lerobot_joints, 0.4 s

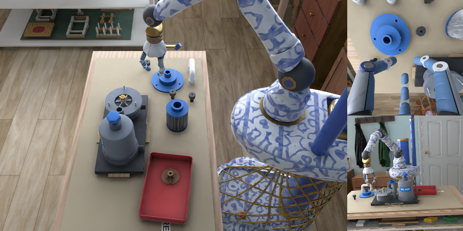R joints 25 41 15 90 -13 50 -78, 562 -127 942, 0 0 -100, 30 95 0, 43, tips 0 -30 147, 25 15 147, -26 14 146. Torso joints 581. Base. Camera 268 817 1874, 14 -60 -78, -97 -23 0
{"j1.pos": 24.7, "j2.pos": 41.4, "j3.pos": 15.2, "j4.pos": 89.8, "j5.pos": -12.9, "j6.pos": 50.4, "j7.pos": -77.5, "grip.pos": 30, "thumb_x.pos": 0.0, "thumb_y.pos": -29.5, "thumb_z.pos": 146.7, "index_x.pos": 25.3, "index_y.pos": 14.8, "index_z.pos": 146.7, "middle_x.pos": -25.7, "middle_y.pos": 14.2, "middle_z.pos": 146.3, "t1.pos": 581.4, "forward.pos": 0.0, "left.pos": 0.0, "turn_left.pos": 0.0}

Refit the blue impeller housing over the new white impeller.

{"j1.pos": 31.6, "j2.pos": 42.2, "j3.pos": 14.5, "j4.pos": 93.4, "j5.pos": -13.6, "j6.pos": 46.0, "j7.pos": -83.9, "grip.pos": 30, "thumb_x.pos": 0.0, "thumb_y.pos": -29.4, "thumb_z.pos": 146.7, "index_x.pos": 24.8, "index_y.pos": 14.9, "index_z.pos": 146.9, "middle_x.pos": -26.2, "middle_y.pos": 14.7, "middle_z.pos": 146.3, "t1.pos": 581.4, "forward.pos": -0.1, "left.pos": 0.0, "turn_left.pos": 0.0}
